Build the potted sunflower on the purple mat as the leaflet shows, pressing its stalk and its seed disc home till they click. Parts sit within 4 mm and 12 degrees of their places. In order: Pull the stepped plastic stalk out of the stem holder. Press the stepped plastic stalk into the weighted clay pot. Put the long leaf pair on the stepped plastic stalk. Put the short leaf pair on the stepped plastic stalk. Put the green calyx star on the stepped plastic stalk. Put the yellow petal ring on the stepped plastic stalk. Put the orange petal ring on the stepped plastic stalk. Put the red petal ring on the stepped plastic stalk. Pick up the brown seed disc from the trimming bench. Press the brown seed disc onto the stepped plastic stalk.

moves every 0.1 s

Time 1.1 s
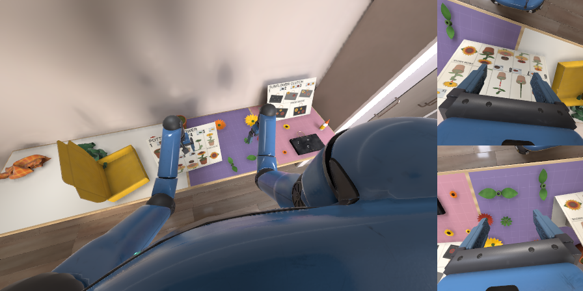C557 R558683379500600500406500466094e549645302 L452674352500600500406500466094e447639276 E480558

hold
L499495504502500501500
L497487511505500502500
L495480523509500503500
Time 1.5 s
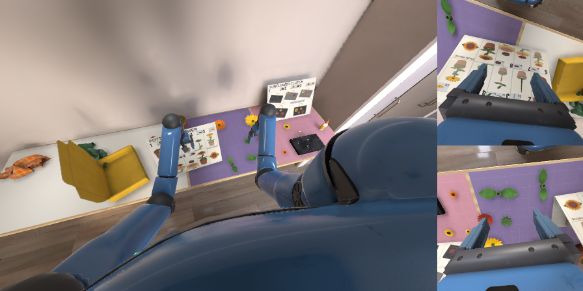C557 R558683379500600500406500466094e549645302 L451670356498600505406500466094e447639277 E480558

L493475536512500504500
L492474545512500504500
L493478550511500504500
L494484552511500504500
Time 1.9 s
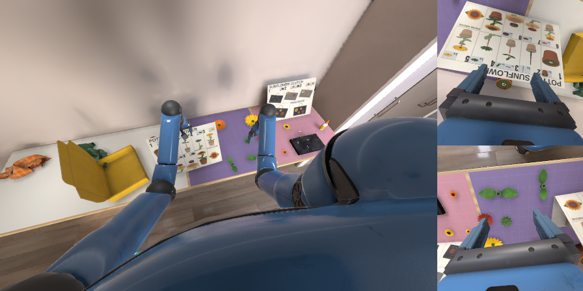C557 R558683379500600500406500466094e549645302 L448660376492597523406500466094e448632287 E480558

L494488553511500504500
L493491553510500504500
R500499499 L493493553509500503500
L493496550508500503500
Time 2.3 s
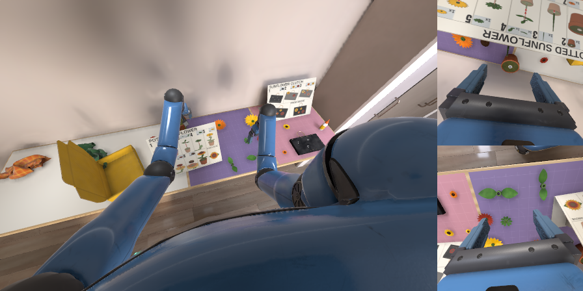C557 R558683379500600500406500466094e549645302 L445657400487593535406500466094e448620299 E480558

L493499543507500502500
L495500532505500501500
L496500521503500501500
L498500511
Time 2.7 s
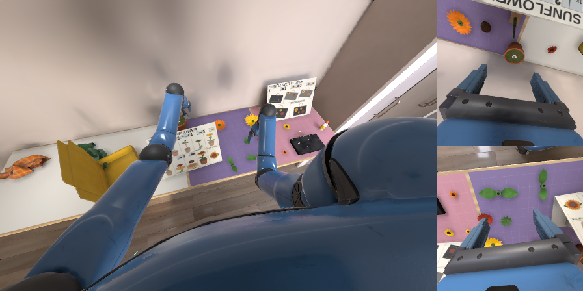C557 R558683378500600500406500466094e549645302 L443657412485590541406500466094e448606308 E480558

hold
L500500500
hold
hold
hold
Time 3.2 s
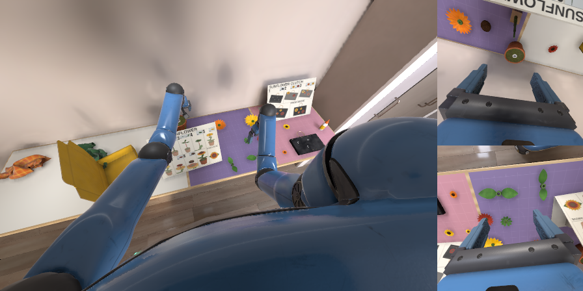C557 R558683379500600500406500466094e549645302 L443657413485590541406500466094e448605309 E480558

L499500499
B501500499
L497499498 B501499498
L495499497 B501498497
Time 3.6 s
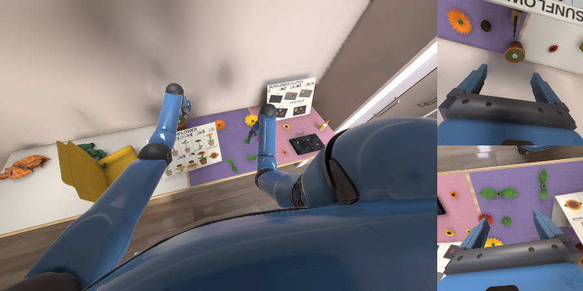C557 R558683379500600500406500466094e550645302 L443657413485590541406500466094e448606309 E480558

L494500495500499500500 B502498496
L493500494 B503498495
L492501494500499500500 B503497495
L490500493500498500500 B503497494
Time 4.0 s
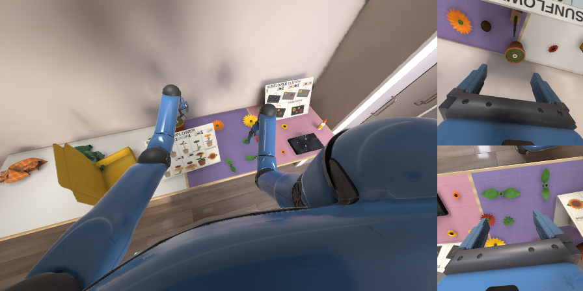C557 R558683379500600500406500466094e549645302 L439657410485590541406500465094e446610307 E480558

L489500491 B504497493
L488499491500499500500 B505496492
L486500489500498500500 B505495491
L485500489500498500500 B505495490
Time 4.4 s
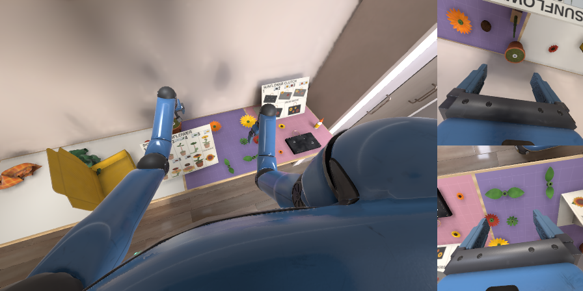C557 R558683379500600500406500466094e550645302 L434657406484590541407500463094e444615303 E480558

L485500488500498500500 B506495489
L484499487500497500500 B506494488
L482501485500497500500 B507494487
L481500484500498500500 B507494487
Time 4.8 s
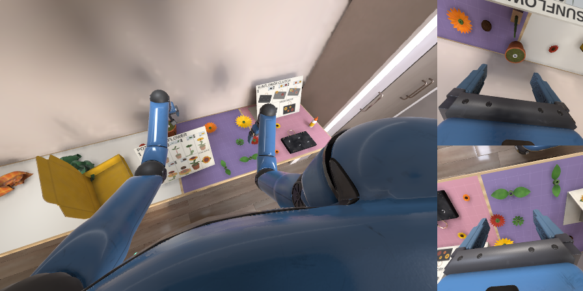C557 R558683379500600500406500466094e549645302 L426657400482590540409500459094e440620299 E480558

L480500483500497500500 B508493486
L480500482500497500500 B508492485
L480500481500497501500 B508492484
L478500480499497501500 B508492484
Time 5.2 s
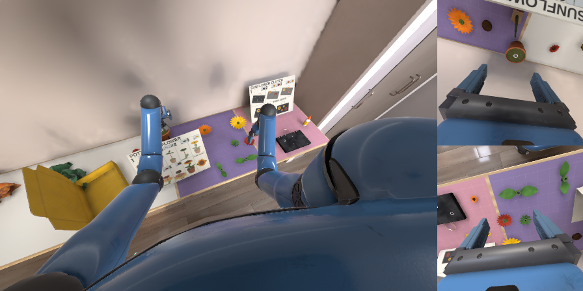C557 R558683379500600500406500466094e550645302 L417657392480590540411500455094e437626293 E480558

L478500478499497500500 B509492483
L476500477500496500500 B510492483
L476500476500496500500 B510491482
L475500475500496500500 B510491481
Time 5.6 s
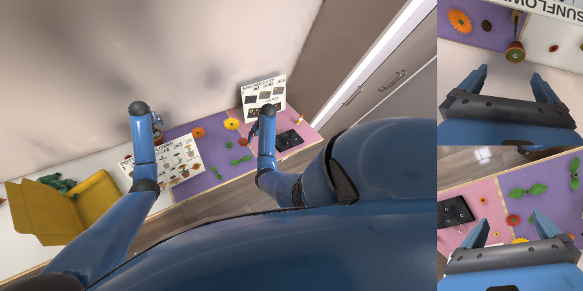C557 R558683379500600500406500466094e550645302 L407657382478590538413500451094e433632286 E480558

L475500475500496500500 B510491481
L476500473500496500500 B510490481
L476500472500496500500 B511489480
L475500471499496500500 B511490479
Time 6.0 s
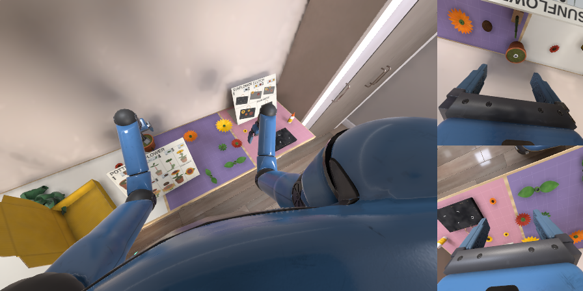C557 R558683379500600500406500466094e550645302 L396657370476590537416501445094e430637279 E480558

L475500470499496500500 B511490479
L474500469500496500500 B511489478
L474500468500496500500 B512489478
L476500467499495500500 B512489478
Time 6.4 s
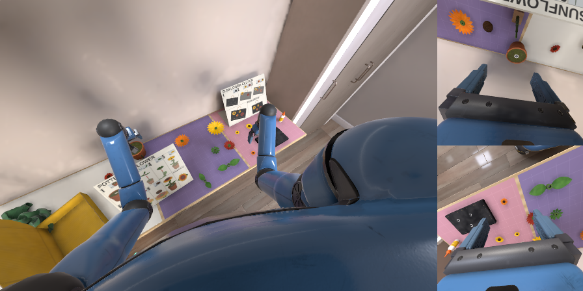C557 R558683379500600500406500466094e550645302 L384657357474590536420501441094e427641270 E480558

L476500467500495501500 B512489478
L476499466500495501500 B512489477
L477500464499495500500 B512489477
L476500464499496500500 B513488476
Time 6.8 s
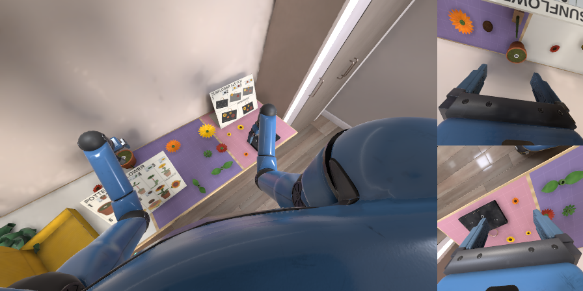C557 R558683379500600500406500466094e549645302 L373657341471590533424500435094e425644262 E480558

L477500464500496500500 B513488476
L478500463500495500500 B513488477
L478500462500495500500 B512488477
L479500462500495500500 B512488476
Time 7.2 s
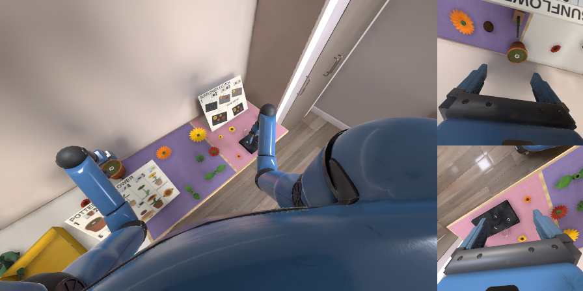C557 R558683379500600500406500466094e550645302 L363657325470590532429501430094e424647254 E480558

L479499461499495500500 B512489476
L480499460499495500500 B513489477
L481500461500495500500 B513488477
L481501461500496500500 B513488476
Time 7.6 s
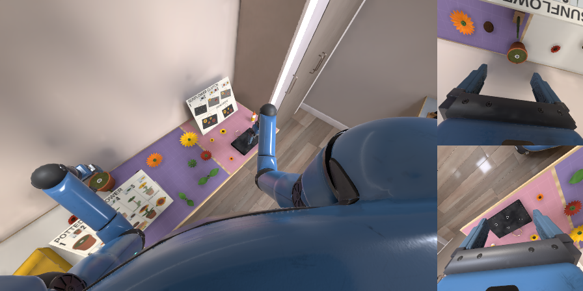C557 R558682379500600500406500466094e550645302 L354657308467590529434501425094e423648247 E480558

L483500461499496501500 B512489476
L484499461499495501500 B512489477
L484499461500495500500 B512488477
L485500460500495500500 B512488477
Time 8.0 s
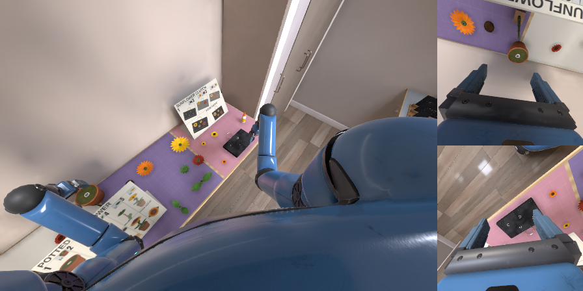C557 R558683379500600500406500466094e549645302 L346657290465590527439500420094e423649241 E480558

L486501461500495500500 B512489478
L487500462500496500500 B512490478
L487499462499496500500 B512490478
L488500462499496500500 B511489479
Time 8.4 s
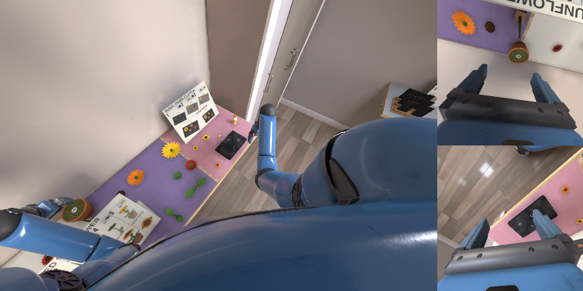C557 R558683379500600500406500466094e549645302 L340657273464590525445500417094e423650237 E480558

L489500463500496500500 B511489479
L490499463500496500500 B511490479
L491499464499495500500 B511490480
L491500465499496500500 B510490481
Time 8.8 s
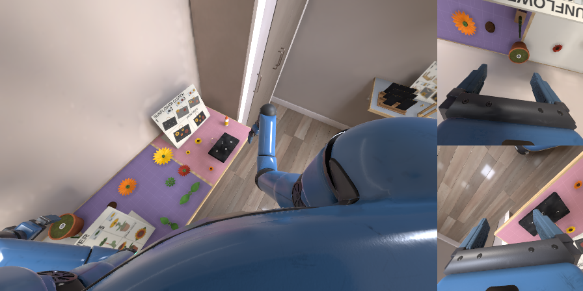C557 R558683379500600500406500466094e549645302 L335657257462590522450500413094e422650233 E480558

L492500466500496500500 B510491481
L493500466500496500500 B510491482
L493500468500497500500 B510491482
L494500470500497500500 B509492483
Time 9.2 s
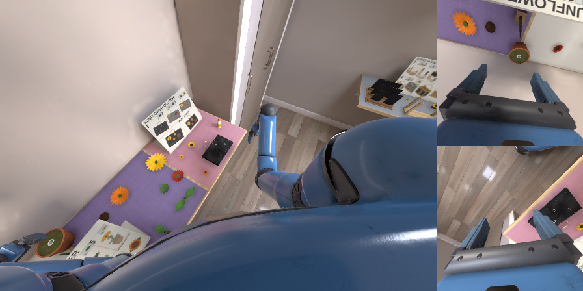C557 R558683379500600500406500466094e550645302 L332657242461590521455501411094e421649230 E480558

L495500470499496500500 B509492483
L496500471499496500500 B508492484
L496499472500497500500 B508493485
L496499473500497501500 B508493486
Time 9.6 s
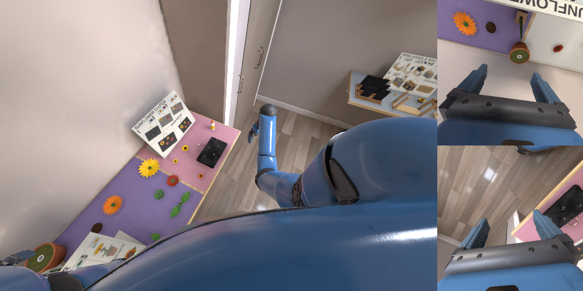C557 R558683379500600500406500466094e549645302 L330657229460590518459501409094e418649226 E480558

L496500475 B508493487
L497501477500498500500 B507494487
L498500478500497500500 B506494488
L498500479499497500500 B506494489
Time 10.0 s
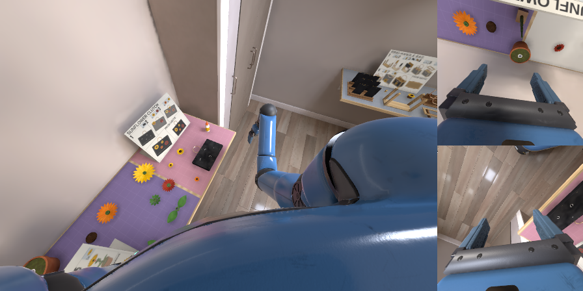C557 R558683379500600500406500466094e550645302 L328657219459590517463500407094e417648223 E480558

L499499480 B505495490
L499499482500498500500 B505496490
L499500484500498500500 B505496491
L499500486500498500500 B504496492
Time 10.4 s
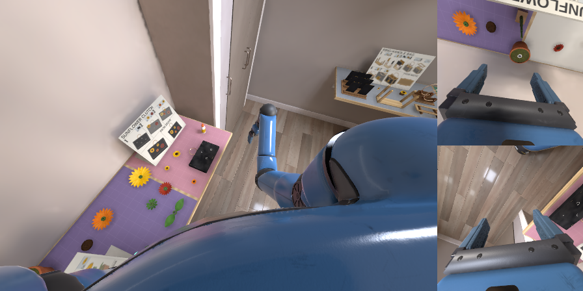C557 R558683379500600500406500466094e549645302 L328657211459590515466500406094e416648221 E480558

L499500488 B503497493
L499500489500499500500 B503497494
L499500490 B503497495
L500500492500499500500 B503498496
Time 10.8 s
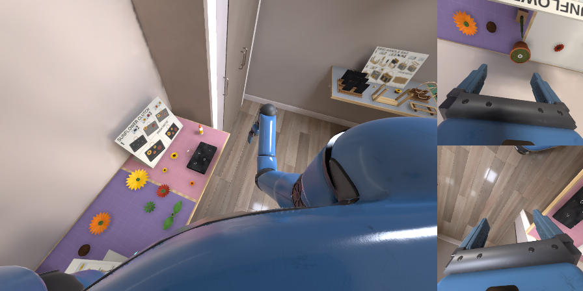C557 R558683379500600500406500466094e549645302 L327657206458590515467500406094e415647219 E480558

L500499494 B502499497
L499500496 B501499498
L499500497
hold
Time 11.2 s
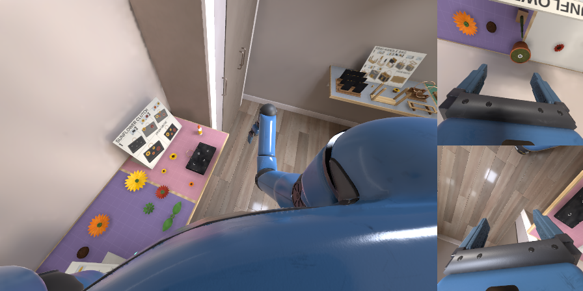C557 R558683379500600500406500466094e549645302 L327657204458590514468500405094e415647218 E480558

hold
hold
hold
E503500
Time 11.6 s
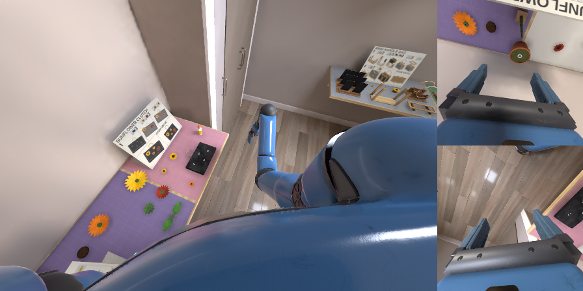C557 R558683379500600500406500466094e549645302 L327657204458590514468500405094e415647219 E480558

E518501
E545502
E578503
E609503
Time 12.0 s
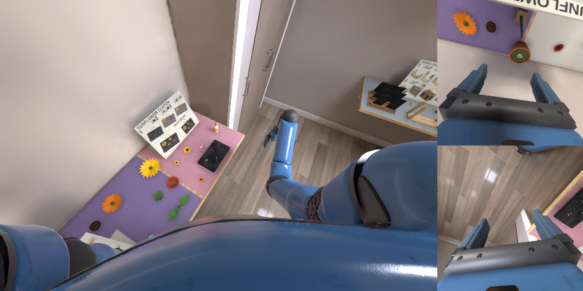C558 R588682362500600500401500488094e563645289 L324657242463590523448500415094e413647238 E493558

E631504
E641505
E640505
E626504
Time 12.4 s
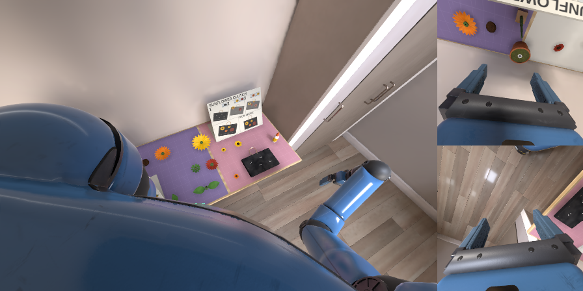C559 R644682289500600500412500547094e582644244 L359656341482590540408500460094e429647286 E527559

E602503
E569502
hold
hold
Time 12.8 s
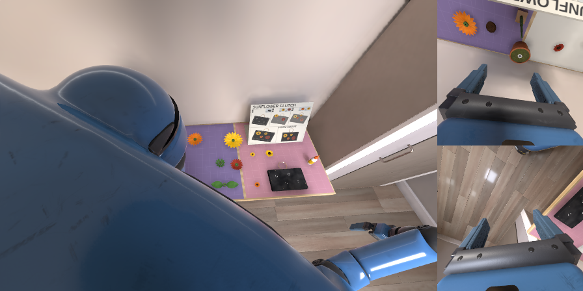C559 R653682244500600500429500571094e580644219 L396656378495590544401500489094e447647305 E545560

hold
hold
hold
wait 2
L500495501500496500460
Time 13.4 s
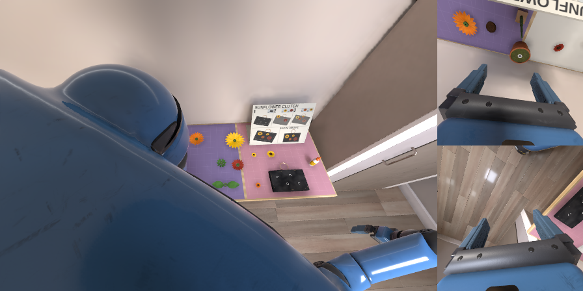C559 R653682243500600500430500571094e580644218 L398656379495590544401500489094e448647305 E545560

L501491503501492500460
L504498507502488500460
L506510509502484500460
L506516510501482501472
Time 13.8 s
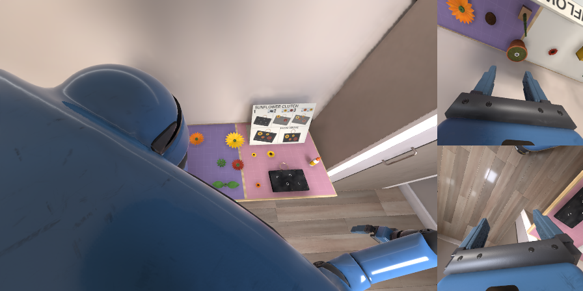C559 R653682243500600500430500571094e580644218 L400657382486589544405500468054e451647305 E545560

L505517508501482501500
L503517507502482501500
L502517505502482501500
L502516505502482501500
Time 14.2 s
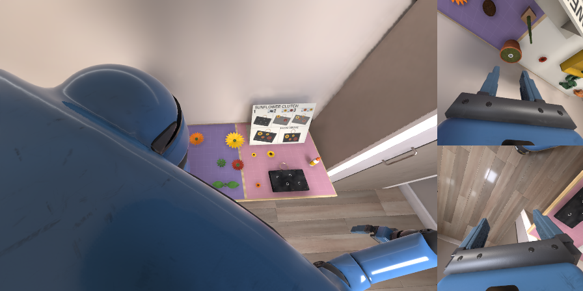C559 R653682243500600500430500571094e580644218 L401665385473588540418500443045e456649302 E545560

L502517504502482501500
L502516504502482502500
L502516504501482502500
L502516503501481501500
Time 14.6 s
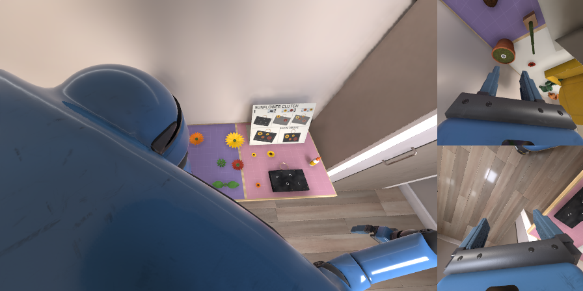C559 R653682243500600500430500571094e580644218 L402672387460586532437500422045e460650302 E545560

L501515502501481501500
L501515502501482502500
L501516502501482502500
L501516502501482502500
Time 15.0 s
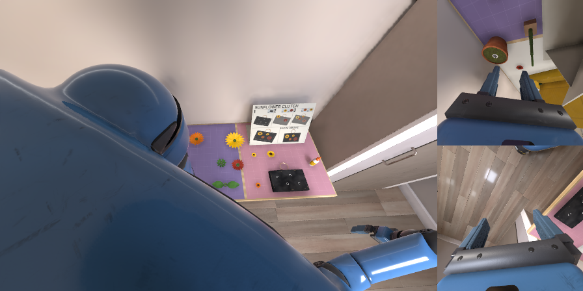C559 R653682243500600500430500571094e580644218 L402680388450584520462500408045e461649304 E545560

L501515501501482502500
L501515501501482501500
L501516500500482501500
L500516500500481502500
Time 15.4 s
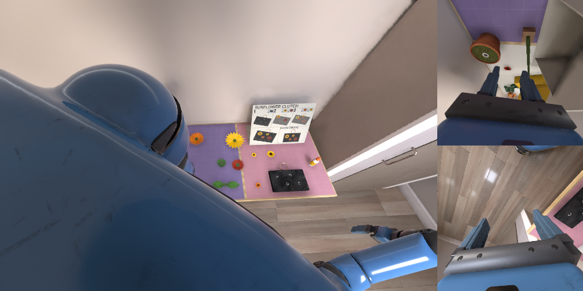C559 R653682243500600500430500571094e580644218 L403687388444583506489500401045e461648309 E545560

L501517500500481502500
L500516500500482502500
L500517499500482502500
L501517498500482501500
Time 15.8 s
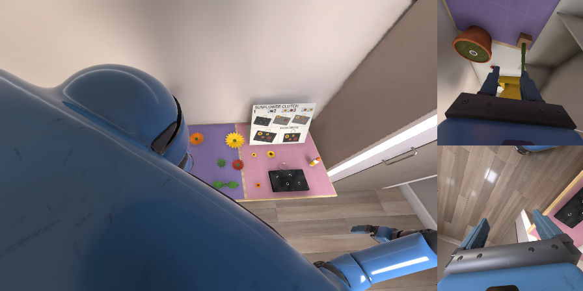C559 R653682243500600500430500571094e580644218 L403695388442581489518500402045e460645316 E545560

L500517498500482501500
L499518497500482502500
L499519496499482502500
L497519495499482501500
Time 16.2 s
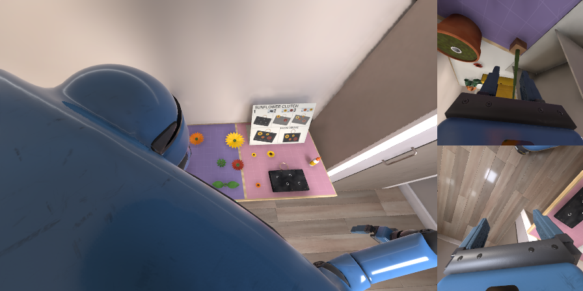C559 R653682243500600500430500571094e580644218 L402703386445579472545500411045e457640326 E545560

L496519495500482501500
L495517493500484501500
L494514492499486501500
L495510493499490500500
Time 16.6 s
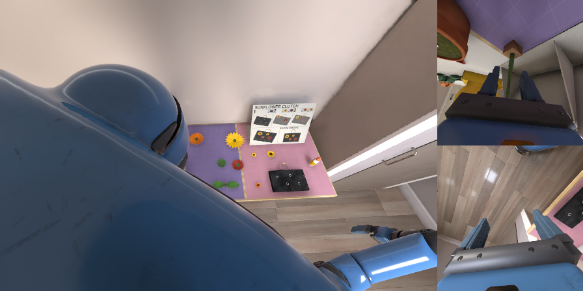C559 R653682243500600500430500571094e580644218 L400710383452578459565500424045e452633337 E545560

L496505495500494500500
L498502497
hold
L500500499500500500500
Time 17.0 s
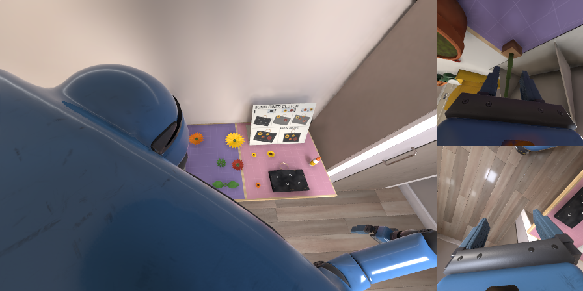C559 R653682243500600500430500571094e580644218 L399711382453578458567500426045e450630339 E545560

hold
hold
hold
L495505496
L489511490
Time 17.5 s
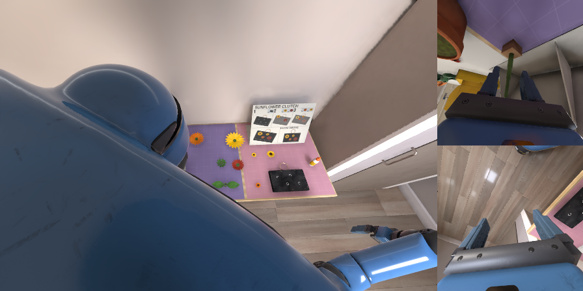C559 R653682243500600500430500571094e580644218 L398712381453578458567500426045e450630339 E545560

L486512486
L484511486
L486508488
L490503490
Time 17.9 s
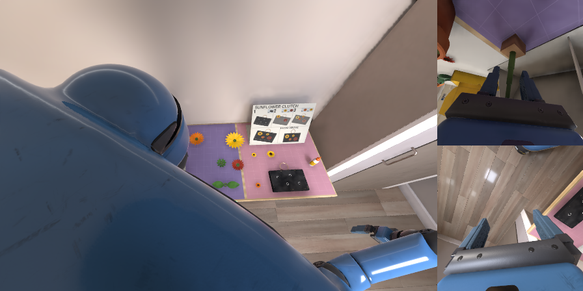C559 R653682243500600500430500571094e580644218 L392717375454578457567500426045e446630337 E545560

L495501494
hold
hold
L500500501500500500460
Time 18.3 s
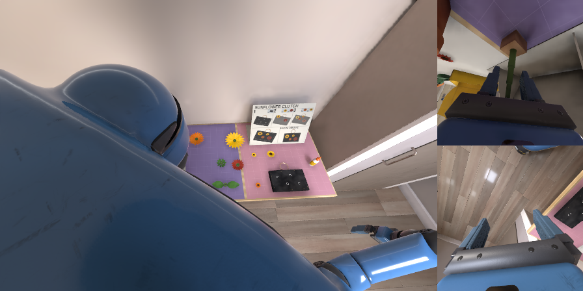C559 R653682243500600500430500571094e580644218 L390717374453578458567500426045e446632336 E545560

L500500500500500500460
L500499500500500500460
hold
L500500500500500500464
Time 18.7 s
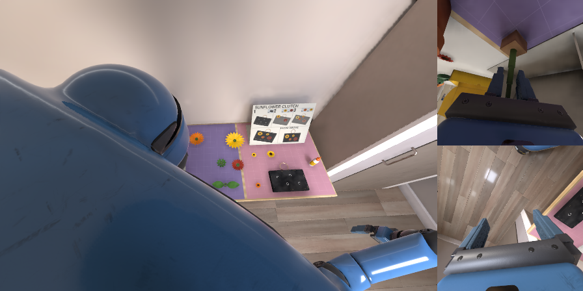C559 R653682243500600500430500571094e580644218 L390717374453578458567500426022e446632336 E545560

hold
hold
hold
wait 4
L499491500
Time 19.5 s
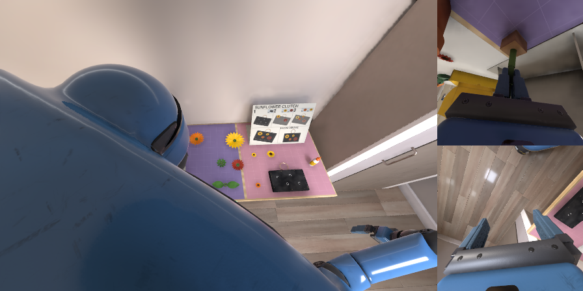C559 R653682243500600500430500571094e580644218 L390717374453578458567500426012e446631336 E545560

L499481500
L500476499
L500474500500502500500
L499473502500508500500
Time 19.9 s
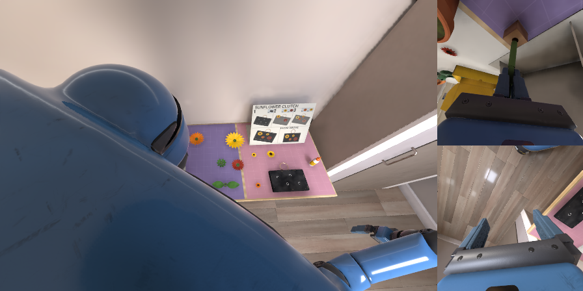C559 R653682243500600500430500571094e580644218 L390708374453578459566500425012e449637329 E545560

L497474505500514500500
L495475508499517500500
L494477512499518501500
L494480515500518501500
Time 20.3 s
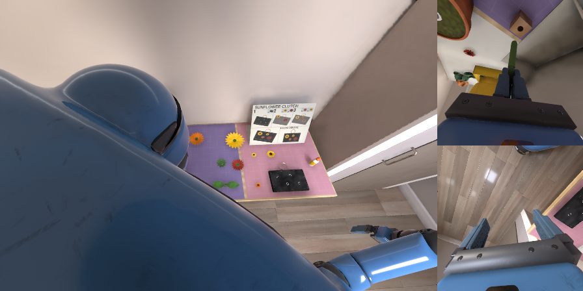C559 R653682243500600500430500571094e580644218 L388696378445578471546500411012e453641322 E545560

L493483517500518500500
L492486519500518500500
L492488521500518500500
L492491521500518500500
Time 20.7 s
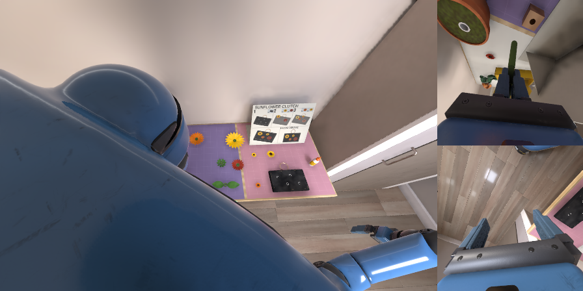C559 R653682243500600500430500571094e580644218 L385690386439578487520500402012e453642321 E545560

L492493522500518501500
L492495522500518501500
L492497522501518500500
L492498522501518499500
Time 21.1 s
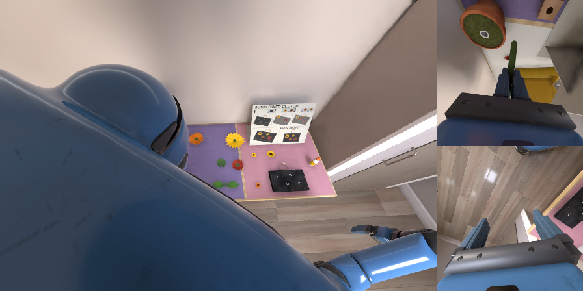C559 R653682243500600500430500571094e580644218 L382688396437578505492500400012e452642321 E545560

L492499523500518500500
L493501523500518500500
L493503523500518500500
L492505524501518500500
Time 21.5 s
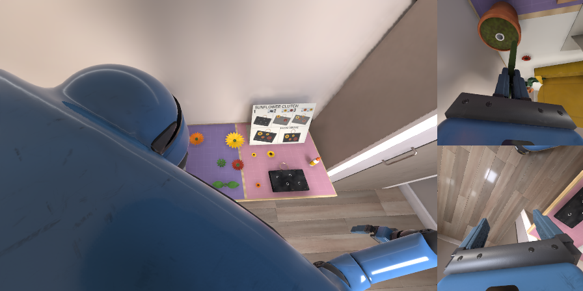C559 R653682243500600500430500571094e580644218 L379688407441578521465499406012e450640323 E545560

L493507524501518500500
L494509521500516500500
L495511518500513500500
L497511512500510500500
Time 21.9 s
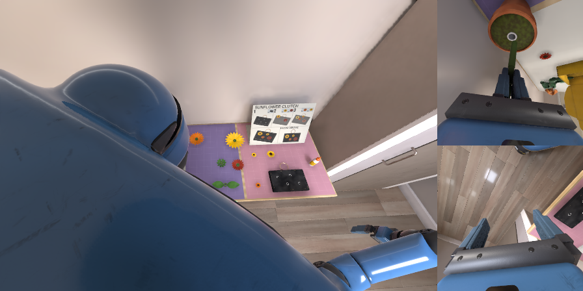C559 R653682243500600500430500571094e580644218 L376693416448578535444500417012e445637327 E545560

L499508505500506500500
L500504501
L500500500501501500500
hold
